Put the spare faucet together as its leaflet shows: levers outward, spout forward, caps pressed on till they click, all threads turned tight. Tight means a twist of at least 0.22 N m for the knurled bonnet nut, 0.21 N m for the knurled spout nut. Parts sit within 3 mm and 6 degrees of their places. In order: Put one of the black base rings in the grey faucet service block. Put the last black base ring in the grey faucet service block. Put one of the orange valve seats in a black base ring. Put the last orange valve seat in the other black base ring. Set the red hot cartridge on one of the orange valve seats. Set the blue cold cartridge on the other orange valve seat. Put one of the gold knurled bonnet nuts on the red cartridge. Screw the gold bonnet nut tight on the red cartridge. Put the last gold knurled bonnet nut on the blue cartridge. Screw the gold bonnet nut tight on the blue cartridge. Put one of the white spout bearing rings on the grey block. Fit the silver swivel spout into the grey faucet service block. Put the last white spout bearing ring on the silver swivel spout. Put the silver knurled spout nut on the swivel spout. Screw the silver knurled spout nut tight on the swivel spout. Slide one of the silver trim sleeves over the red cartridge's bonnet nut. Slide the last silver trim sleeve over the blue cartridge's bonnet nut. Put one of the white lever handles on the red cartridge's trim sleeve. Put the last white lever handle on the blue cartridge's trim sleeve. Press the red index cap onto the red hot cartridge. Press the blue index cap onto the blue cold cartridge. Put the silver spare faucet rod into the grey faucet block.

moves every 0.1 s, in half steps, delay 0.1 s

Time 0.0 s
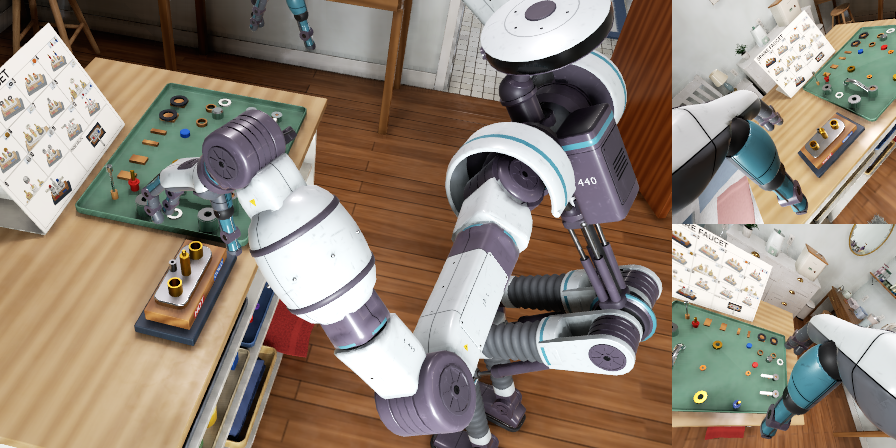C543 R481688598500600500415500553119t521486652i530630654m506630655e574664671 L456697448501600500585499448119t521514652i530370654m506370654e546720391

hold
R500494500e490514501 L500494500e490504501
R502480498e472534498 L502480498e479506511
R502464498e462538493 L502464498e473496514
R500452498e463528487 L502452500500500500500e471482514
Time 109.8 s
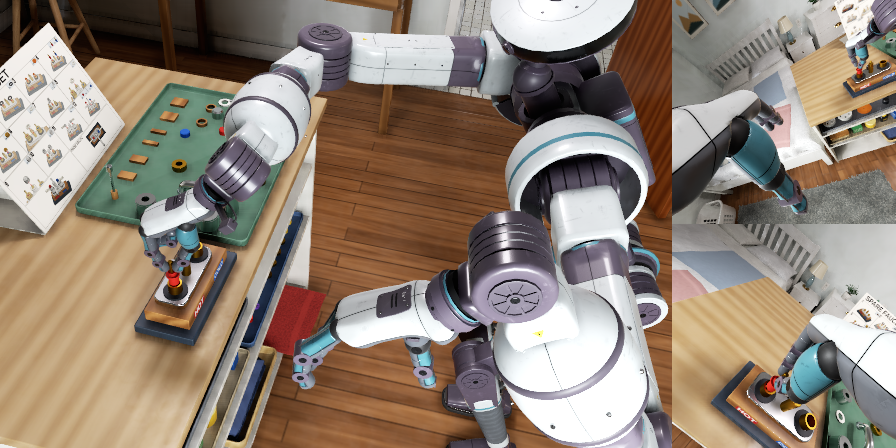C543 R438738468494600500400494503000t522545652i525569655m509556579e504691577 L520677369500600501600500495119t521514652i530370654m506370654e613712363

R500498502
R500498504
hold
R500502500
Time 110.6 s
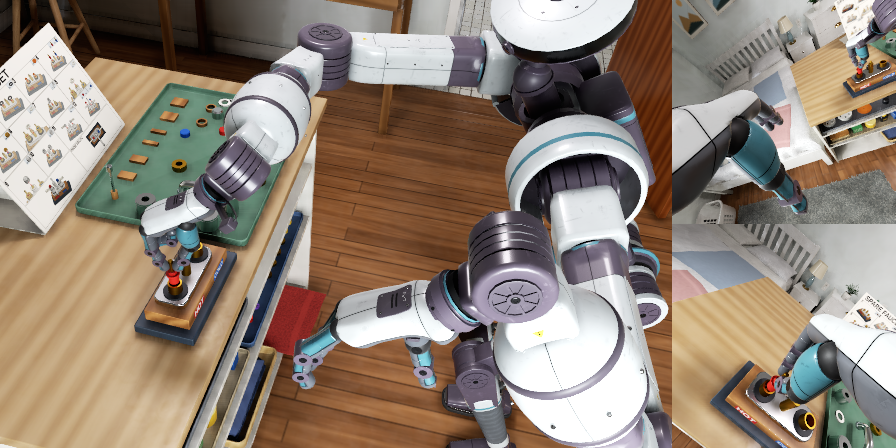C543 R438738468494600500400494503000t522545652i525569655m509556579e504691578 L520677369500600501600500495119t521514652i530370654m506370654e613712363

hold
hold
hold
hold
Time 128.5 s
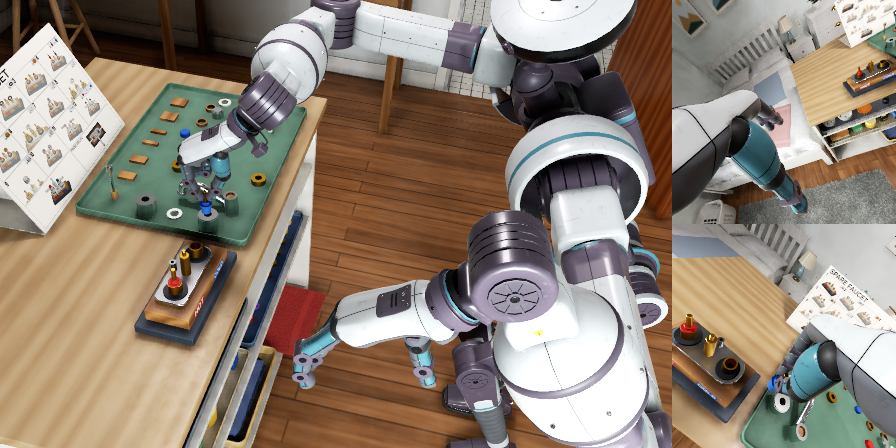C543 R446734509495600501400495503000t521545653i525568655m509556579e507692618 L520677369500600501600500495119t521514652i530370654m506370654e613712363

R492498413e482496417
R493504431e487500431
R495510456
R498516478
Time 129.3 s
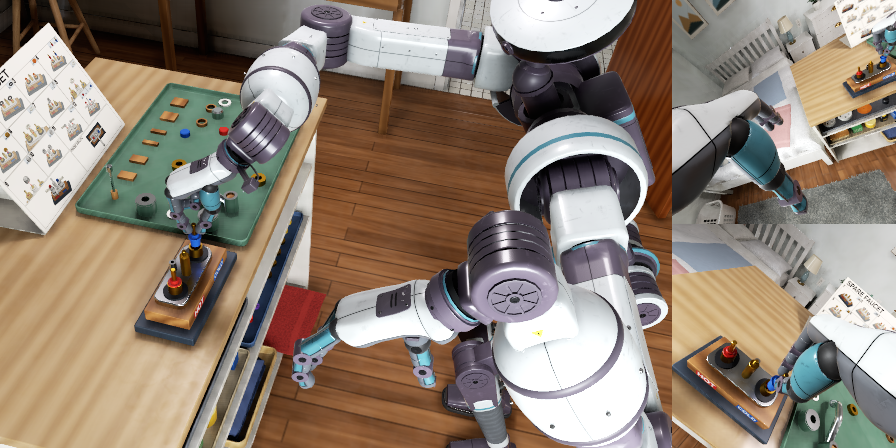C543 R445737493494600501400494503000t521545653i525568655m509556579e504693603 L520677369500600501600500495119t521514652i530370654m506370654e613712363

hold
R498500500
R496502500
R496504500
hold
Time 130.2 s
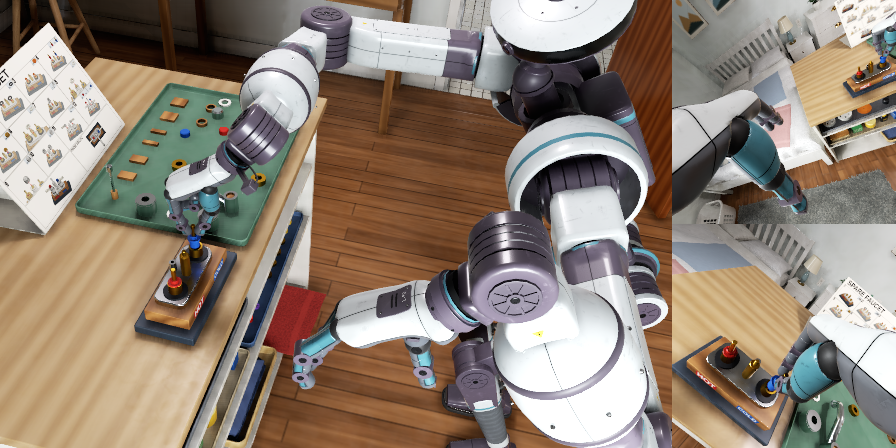C543 R444738492494600500400494503000t521545653i525568655m509556579e504694603 L520677369500600501600500495119t521514652i530370654m506370654e613712363

hold
R500500500
hold
hold
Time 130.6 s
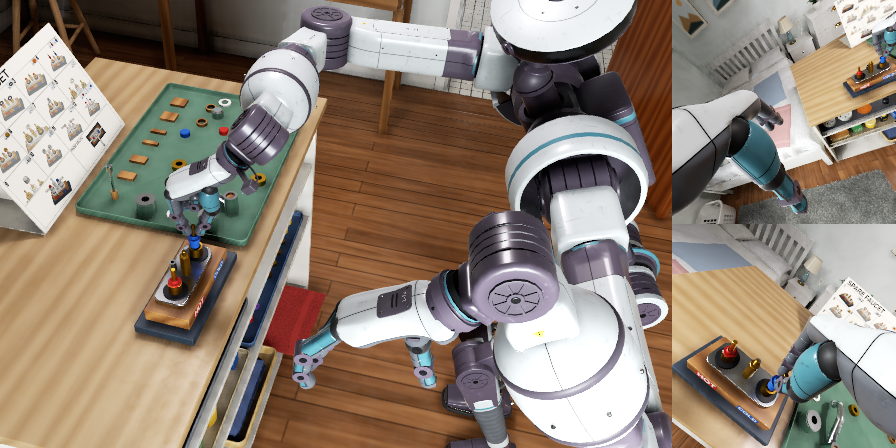C543 R444738492494600500400494503000t521545653i525568655m509556579e504694603 L520677369500600501600500495119t521514652i530370654m506370654e613712363

hold
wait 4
R500498500
hold
R502498500
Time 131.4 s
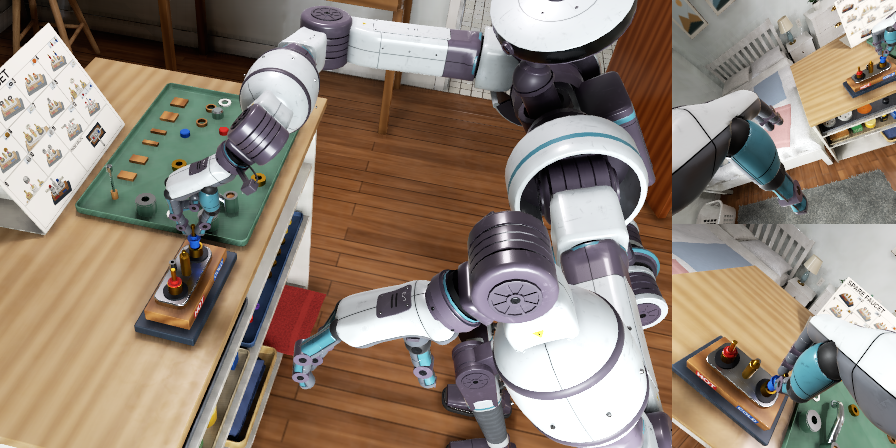C543 R444737492494600500400494503000t521545653i525568655m509556579e504694603 L520677369500600501600500495119t521514652i530370654m506370654e613712363

hold
hold
R500502500
R500504500
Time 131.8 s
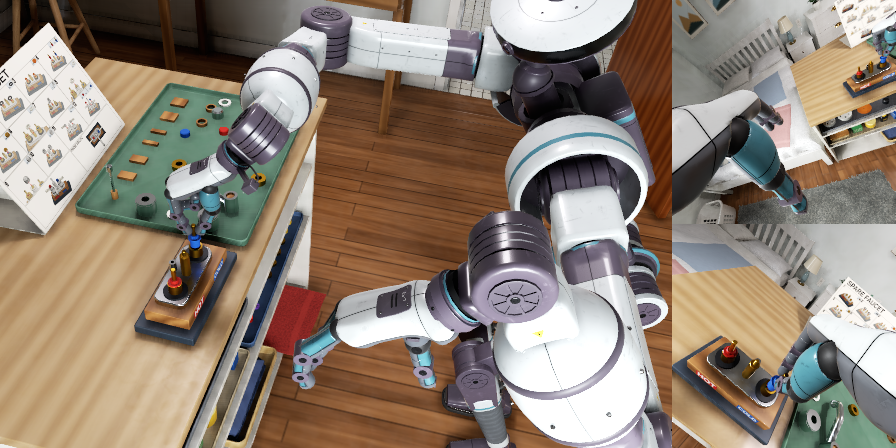C543 R444737492494600500400494503000t521545653i525568655m509556579e504694603 L520677369500600501600500495119t521514652i530370654m506370654e613712363

R500506500
R500506500
hold
R500502500
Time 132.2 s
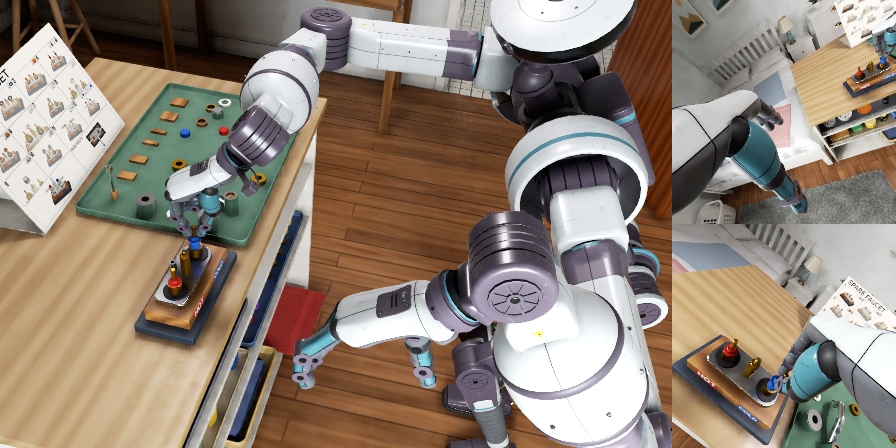C543 R444739492494600500400494503000t521545653i525568655m509556579e504694603 L520677369500600501600500495119t521514652i530370654m506370654e613712363

R500504500
R500510498
R500512498
R498512496
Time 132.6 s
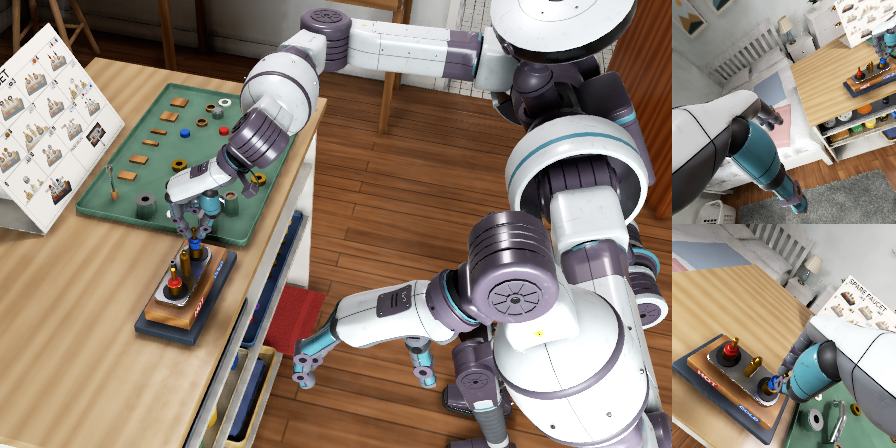C543 R444740492494600501400494503000t521545653i525568655m509556579e504695603 L520677369500600501600500495119t521514652i530370654m506370654e613712363

R498510496
R498508498
R498506500
R500504500
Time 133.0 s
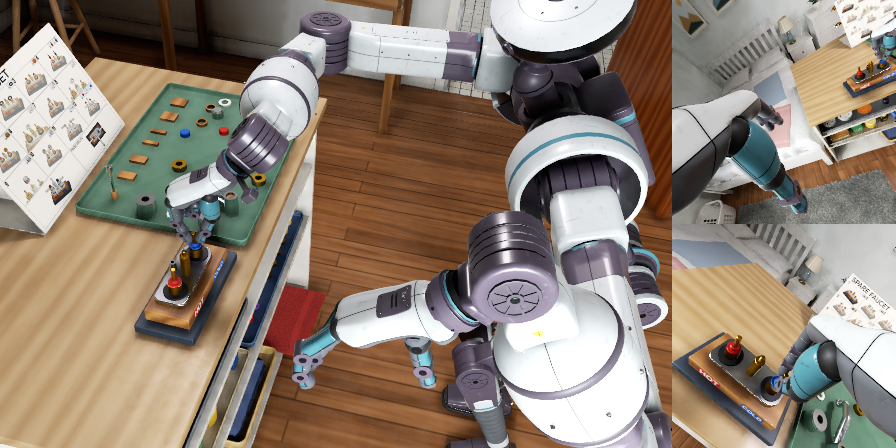C543 R444742492494600501400494503000t521545653i525568655m509556579e504696602 L520677369500600501600500495119t521514652i530370654m506370654e613712363

R500504500
hold
R500504500
R500500500
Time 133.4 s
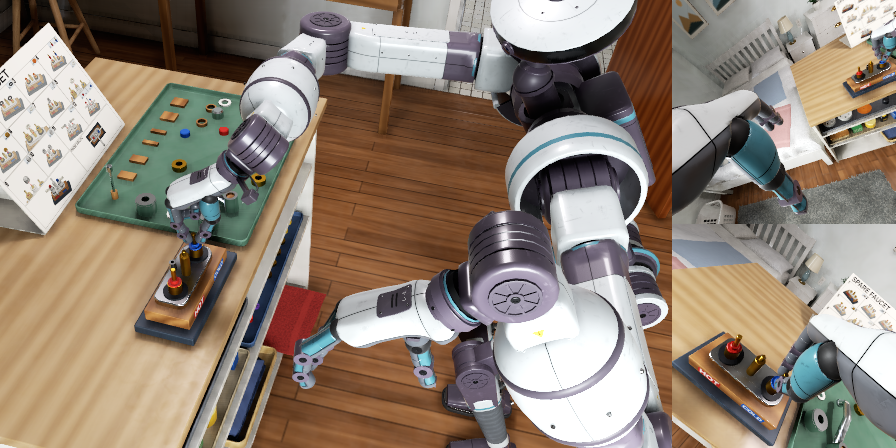C543 R444742492494600500400494503000t521545653i525568655m509556579e504697602 L520677369500600501600500495119t521514652i530370654m506370654e613712363

hold
hold
hold
hold
hold
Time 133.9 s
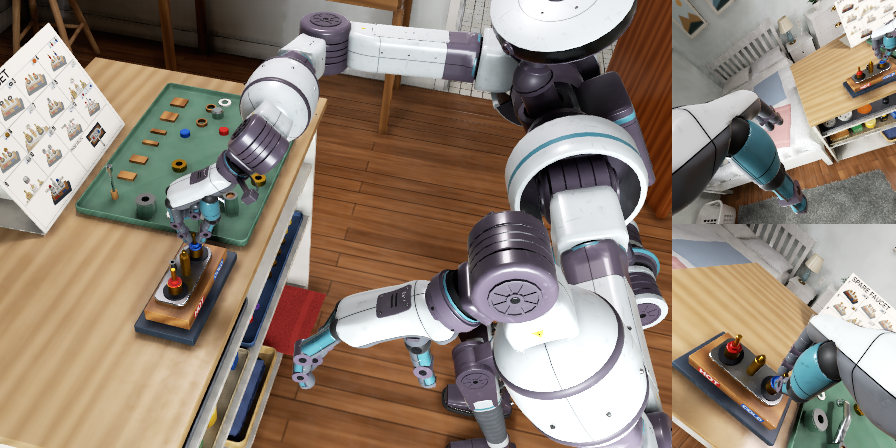C543 R444742492494600501400494503000t521545653i525568655m509556579e504697602 L520677369500600501600500495119t521514652i530370654m506370654e613712363

Rt502505499i501496499
Rt501500500i500499500
Rt500499500i500501500
hold
Rt500499500i500501500
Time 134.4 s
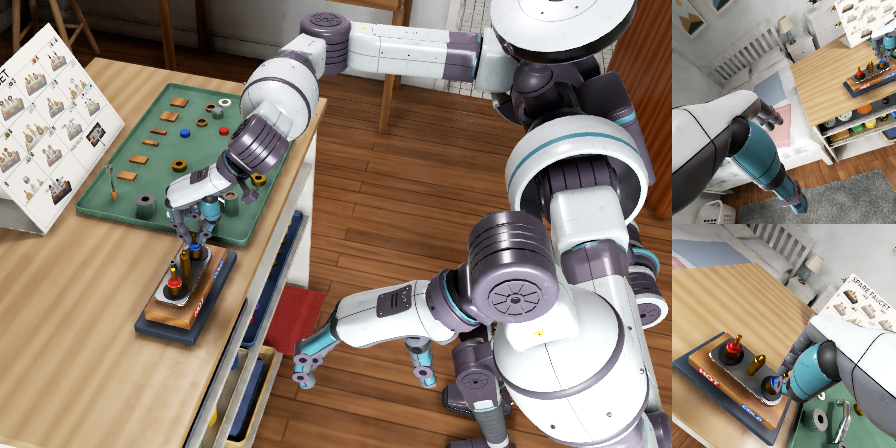C543 R444742492494600500400494503000t521543653i524570655m509556579e504697602 L520677369500600501600500495119t521514652i530370654m506370654e613712363

Rt500499500i500501500
Rt500495500i499505500m500500501
Rt500491500i499510500m500500502
Rt500489500i498513500m500499509
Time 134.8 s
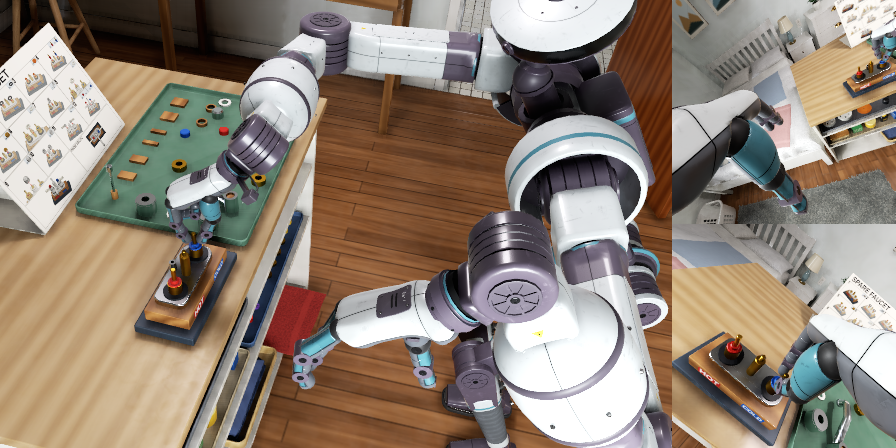C543 R444742492494600500400494503003t521540653i524572655m509556579e504697602 L520677369500600501600500495119t521514652i530370654m506370654e613712363

Rt500489500i498513500m500499506
Rt500489500i498512499m500499509
Rt500491500i499509499m500500506
Rt500495500m499500506
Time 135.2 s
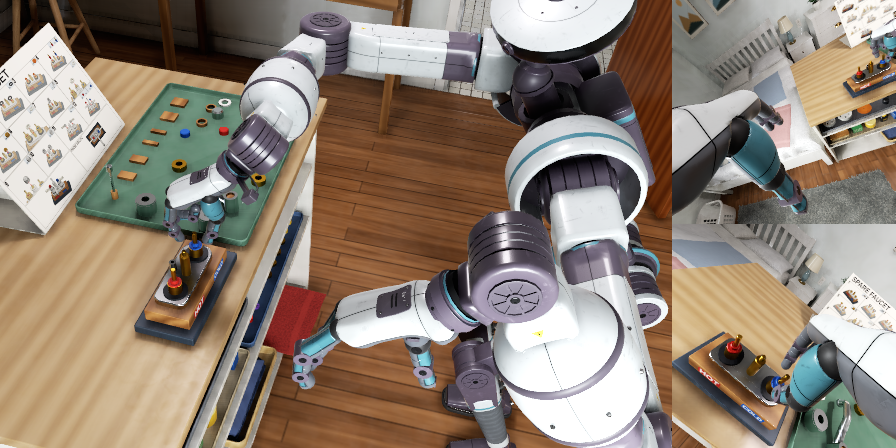C543 R444742492494600500400494503023t521527653i522588655m509554588e504697602 L520677369500600501600500495119t521514652i530370654m506370654e613712363

hold
hold
Rm500500501
R500492500
R500480500
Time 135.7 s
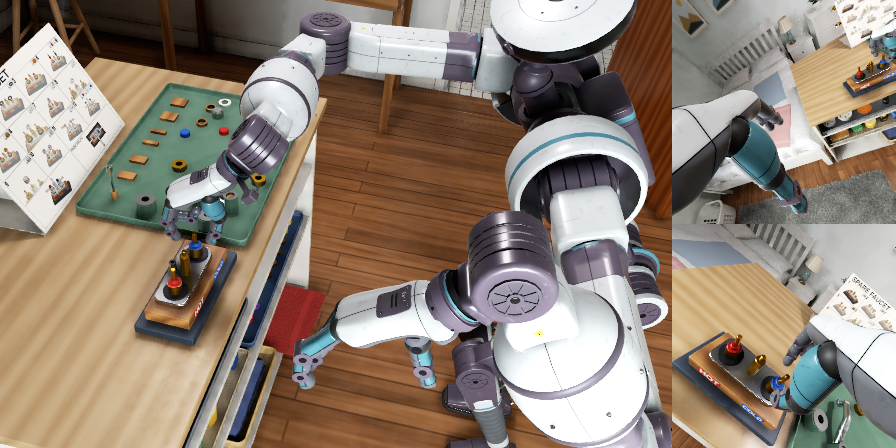C543 R444742492494600501400494503029t521524653i522592654m508554593e504697602 L520677369500600501600500495119t521514652i530370654m506370654e613712363

R497470508
R494468522
R489476545500498498500
R483490573500496498500e512494565
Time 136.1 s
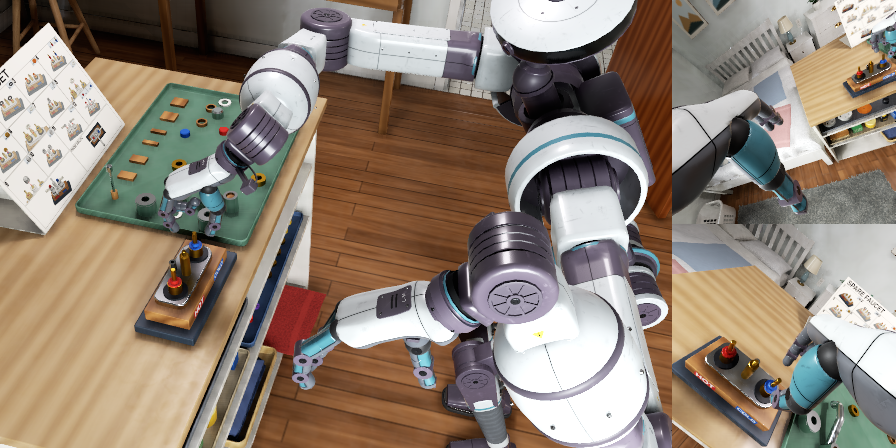C543 R443736495494600501400494503029t521524653i522592654m508554593e505694606 L520677369500600501600500495119t521514652i530370654m506370654e613712363

R478500593500496498500e516500581
R475504601500494498500e522506590
R475508601500494498500e524510586
R475508599500496498500e528508584
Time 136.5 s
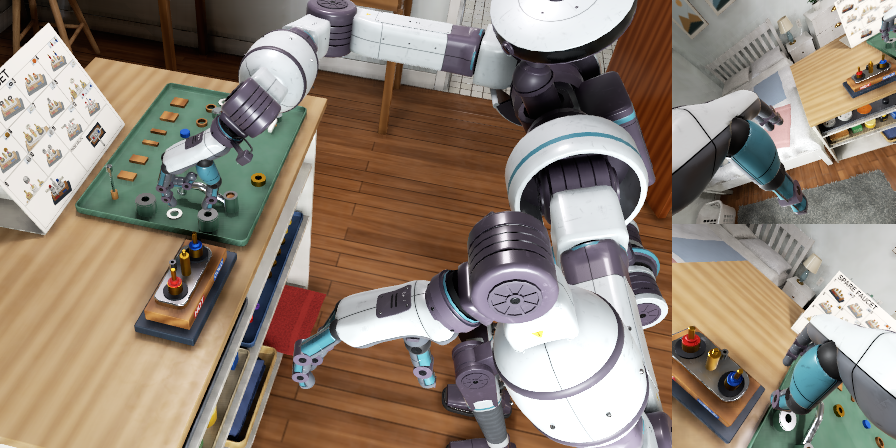C543 R439736515495600501400495499029t521524653i522592654m508554593e509695625 L520677370500600501600500495119t521514652i530370654m506370654e613712363

R477512597500496498500e531510580
R475512599500494498500e533510578
R475514601500494498500e533512572
R475516601498496498500e537510573
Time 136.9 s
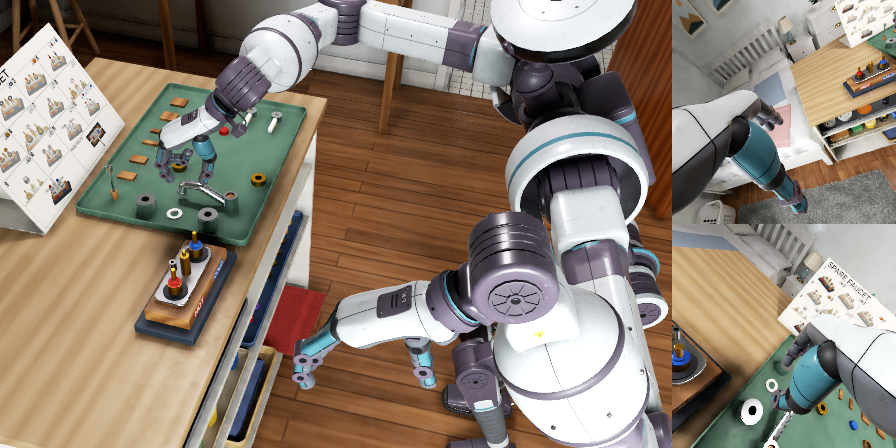C543 R434739536496600501400496495029t521524653i522592654m508554593e516697641 L520677369500600501600500495119t521514652i530370654m506370654e613712363

R475518599498496498500
R477520599500494498500
R477522597500494498500
R475524597500496498500e536510553
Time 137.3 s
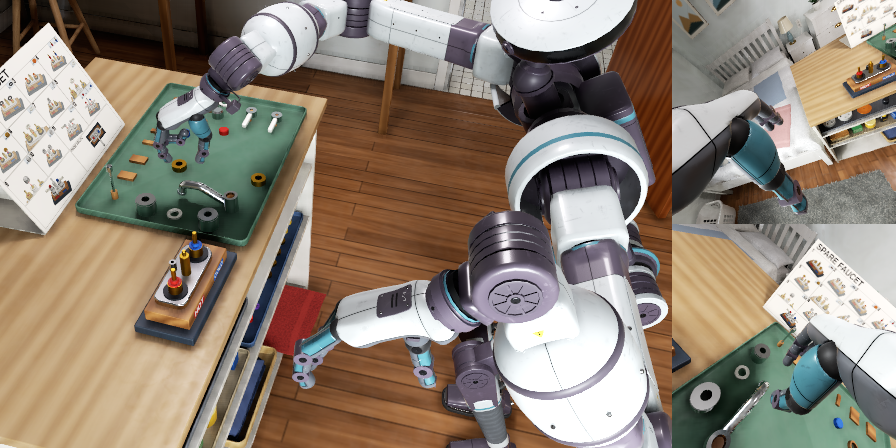C543 R429743557498600500400498491029t521524653i522592654m508554593e524700655 L520677369500600501600500495119t521514652i530370654m506370654e613712363

R476532593500496498500e533506546
R478536589500496498500
R481540577500496498500
R486542559500496500500
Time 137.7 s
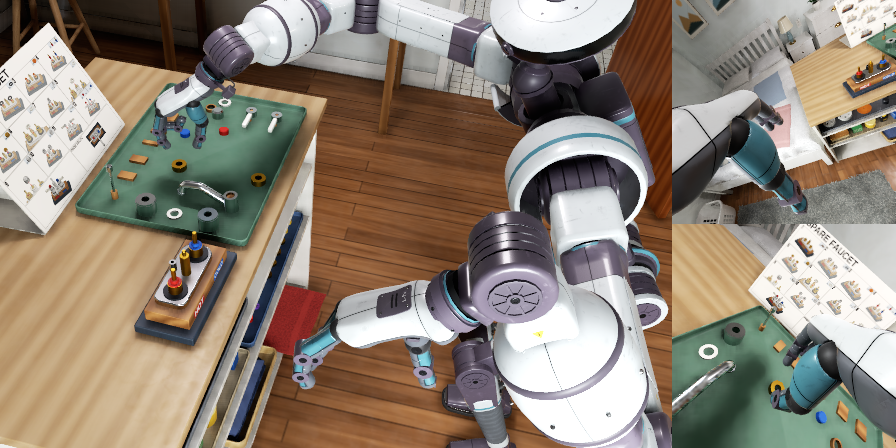C543 R424750577500600501401500488029t521524653i522592654m508554593e531703664 L520677369500600501600500495119t521514652i530370654m506370654e613712363

R491542539
R497536520
R498524506
hold
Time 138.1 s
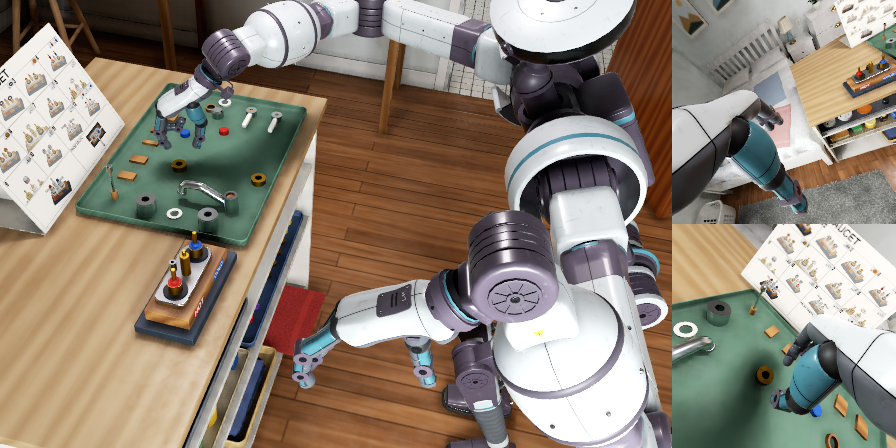C543 R422758584499600500401500486029t521524653i522592654m508554593e533707666 L520677370500600501600500495119t521514652i530370654m506370654e613712363

hold
hold
hold
hold
R500504496
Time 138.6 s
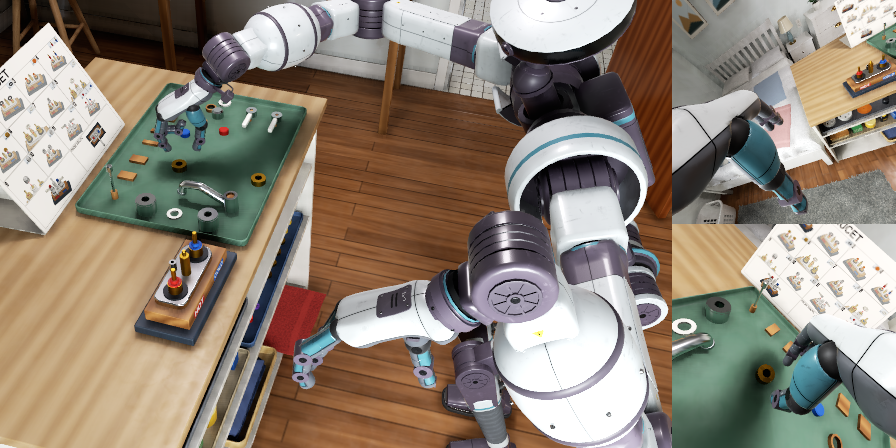C543 R422758584499600501401499486029t521524653i522592654m508554593e533707666 L520677369500600501600500495119t521514652i530370654m506370654e613712363

R498508494
R499510492500498500500
R497506492e494494494
R497506490
